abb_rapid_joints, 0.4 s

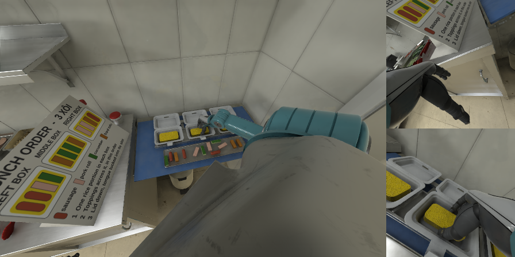R joints -17 43 8 106 25 -50 51, 389 -450 36, 15 21 -97, 82 -57 0, 30, tips 15 13 125, 15 72 126, 6 45 63. L joints -29 21 -8 135 -1 -65 23, 281 237 41, 0 0 -100, -100 0 0, 96, tips 15 12 123, 21 -106 124, 4 -106 125. Torso joints 425. Base. Head -48 49. Camera 86 -57 628, 44 -48 -76, -74 -67 0
T_ROB_R: MoveAbsJ [-17.5,42.5,7.9,105.5,25.4,-49.8,51.3], vmax, fine, tool0;
T_ROB_R: g_MoveTo 30.3;
T_ROB_R: Set_thumb [15.5,13.5,124.6];
T_ROB_R: Set_index [15.1,72.3,125.5];
T_ROB_R: Set_middle [6.2,45.3,62.9];
T_ROB_L: MoveAbsJ [-29.0,21.1,-8.4,135.0,-0.6,-64.6,22.9], vmax, fine, tool0;
T_ROB_L: g_MoveTo 96.0;
T_ROB_L: Set_thumb [15.1,12.0,123.1];
T_ROB_L: Set_index [21.2,-105.7,124.2];
T_ROB_L: Set_middle [4.1,-106.2,125.3];
Set_torso [424.7];
Set_base [0.0,0.0,0.0];
Set_head [-47.7,49.4];

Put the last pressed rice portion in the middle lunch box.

T_ROB_R: MoveAbsJ [-18.8,44.8,10.7,110.1,27.7,-53.7,52.1], vmax, fine, tool0;
T_ROB_R: g_MoveTo 33.9;
T_ROB_R: Set_thumb [15.4,10.4,124.7];
T_ROB_R: Set_index [14.8,75.0,125.2];
T_ROB_R: Set_middle [6.3,45.4,62.9];
Set_base [-0.1,-0.1,0.0];
